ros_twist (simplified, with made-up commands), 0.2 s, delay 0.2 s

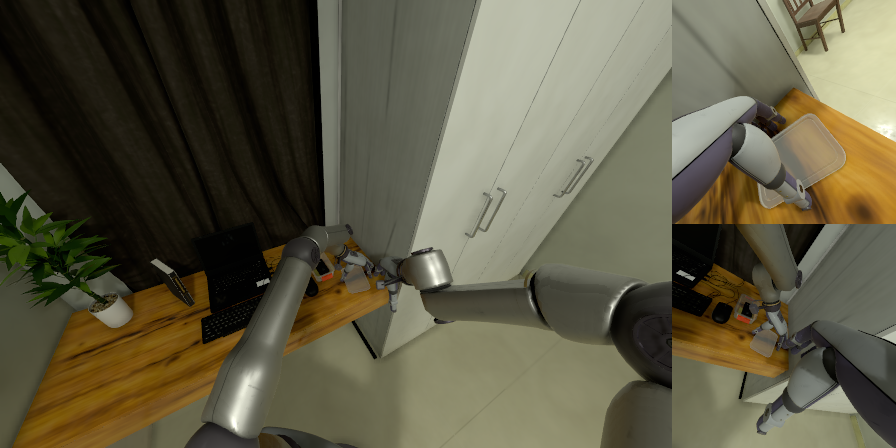R 492 80 240, 0 0 -100, 83 56 0, 106, tips 16 -12 136, 28 115 137, 5 116 138, -18 116 134. L 677 234 15, 0 -1 -100, -62 79 0, 106, tips 17 13 136, 28 -115 137, 5 -116 138, -18 -116 134. Camera 49 37 803, 72 34 -61, 43 -90 0

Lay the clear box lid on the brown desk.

right_twist: {linear: {x: 0.000, y: 0.000, z: 0.000}, angular: {x: 0.00, y: 0.00, z: 0.00}}
right_gripper: {position: 0.106}
right_thumb: {thumb_x: 0.000, thumb_y: 0.000, thumb_z: 0.000}
right_index: {index_x: 0.000, index_y: 0.000, index_z: 0.000}
right_middle: {middle_x: 0.000, middle_y: 0.000, middle_z: 0.000}
right_ring: {ring_x: 0.000, ring_y: 0.000, ring_z: 0.000}
left_twist: {linear: {x: 0.000, y: 0.000, z: 0.082}, angular: {x: 0.00, y: 0.00, z: 0.00}}
left_gripper: {position: 0.106}
left_thumb: {thumb_x: 0.000, thumb_y: 0.000, thumb_z: 0.000}
left_index: {index_x: 0.000, index_y: 0.000, index_z: 0.000}
left_middle: {middle_x: 0.000, middle_y: 0.000, middle_z: 0.000}
left_ring: {ring_x: 0.000, ring_y: 0.000, ring_z: 0.000}
